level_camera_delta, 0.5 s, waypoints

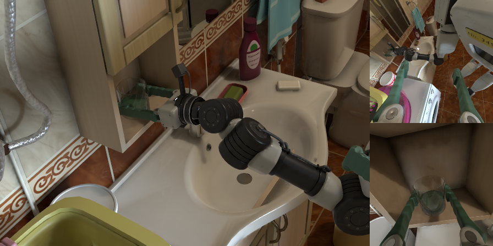R -182 742 1000, -83 17 54, 54 0 84, 68. L 237 502 460, 10 57 82, 85 38 -36, 124. Camera 1045, -5 64 77, 100 8 0

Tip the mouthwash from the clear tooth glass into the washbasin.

R591505463500501500485 L500500500
